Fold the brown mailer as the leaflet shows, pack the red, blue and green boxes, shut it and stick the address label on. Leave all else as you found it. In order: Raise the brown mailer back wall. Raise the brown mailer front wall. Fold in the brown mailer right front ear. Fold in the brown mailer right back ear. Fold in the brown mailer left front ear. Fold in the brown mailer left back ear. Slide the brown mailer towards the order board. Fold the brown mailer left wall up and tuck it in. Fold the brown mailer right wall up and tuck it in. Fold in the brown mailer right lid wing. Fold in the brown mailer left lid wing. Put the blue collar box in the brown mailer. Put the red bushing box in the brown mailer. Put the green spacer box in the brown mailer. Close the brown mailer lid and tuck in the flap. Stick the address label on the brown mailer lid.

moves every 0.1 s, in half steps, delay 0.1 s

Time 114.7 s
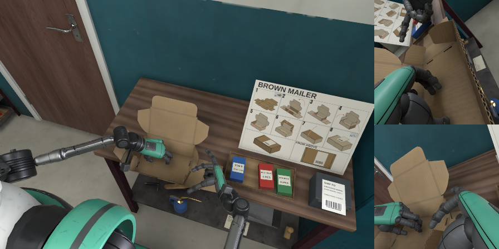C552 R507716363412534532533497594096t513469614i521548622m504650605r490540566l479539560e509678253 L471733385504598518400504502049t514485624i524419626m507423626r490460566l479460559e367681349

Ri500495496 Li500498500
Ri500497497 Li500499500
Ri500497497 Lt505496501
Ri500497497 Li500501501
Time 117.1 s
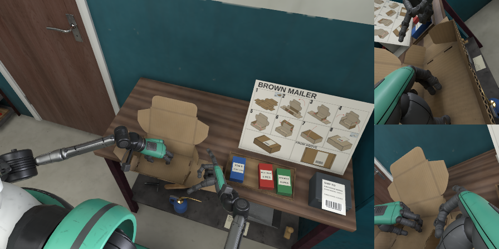C552 R506717363411533532533497594096t513469614i519530591m504653602r490540566l479539560e509678253 L471733385503598518400503502045t516483624i524421626m507423626r490460566l479460559e368681349

R460540505501492515500i500500496 Li499509499
R460534505500490513500i500500496 Lt504494500
R466522507499486508500i500501496 Lt503496500
R469512508501484504500i500501496 Lt502498501
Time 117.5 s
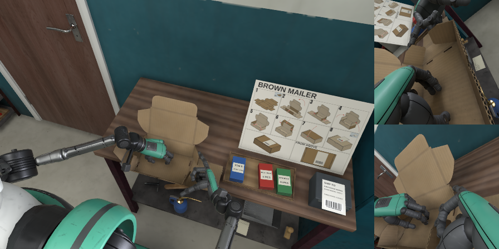C552 R498723364407524527527498596096t513469614i519530585m504654602r490540566l479539560e504683258 L471733385503598518400503502040t518478624i523424625m507423626r490460566l479460559e368681349

R471506511500484500500i500501496 Lt501499501
R473504510498486499500i500501496m500499501 Lt501500501
R492506510496504499500i500501496m499498502 Lt500502501i501504500
R515506512497522497500i500501496m499496504 Lt500503501
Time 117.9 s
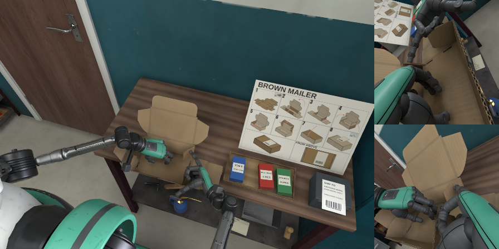C552 R493724365404524518518499598096t513469614i519531580m504654600r490540566l479539560e504684262 L471733385502598518400502502038t518478624i523427625m507423626r490460566l479460559e368681349

R528508510495534496500i500502496m499496504 Lt499504501i501502500
R528506512495532496500m499498503e493498466 Lt499505501
R519508519491520495500i500502497m500501500e507494487 Lt498506501i501501500
R511510529489504494500i501502497m501502498 Lt498507501i501500500
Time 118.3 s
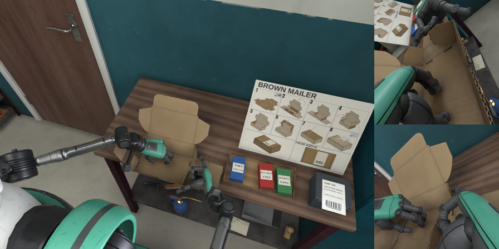C552 R498726367411527536538501593096t513469614i519533575m504651605r490540566l479539560e502684256 L471733385503598518400502501038t518478624i523427625m507423626r490460566l479460559e368681349

R502510530489488496500i501502497m501502497 Lt497508501i501499500
R495510526491478497500i500502497 Lt497509501i501498500
R493508519494472498500t501501501i500502497 Li501497501
R491506514500470500500t501503502i500502497 Lt496511501i502496501
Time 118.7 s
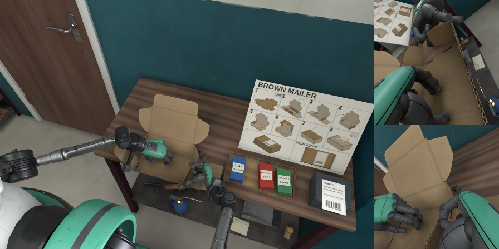C552 R497727372409532526529506595096t513469613i520536571m504653602r490540566l479539560e506683262 L472733385502598518400502501039t517479624i523427625m507423626r490460566l479460559e368681349

R491506501509478503500t501504502
R493506491516490508500t501502501 L488532504t496512501i502494501
R495510490516498514500m502497504 Lt495513501
R495514496511500517500t500498499m505496506 Lt495513501i501494501
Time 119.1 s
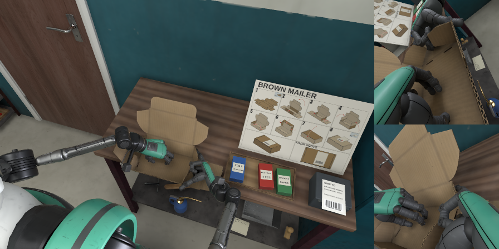C552 R496728371405528517518499598096t514472615i520538568m502655600r490540566l479539560e506683270 L472733385503598518400502501040t517480624i524426625m507423626r490460566l479460559e368681349

R494514500506498513500m506496506 Lt495514501i501493501
Rt499498499m507495505 Lt495515501i501492501
R491512501498498506500m507498502 Lt495516501
Rm508501498 Li502491501
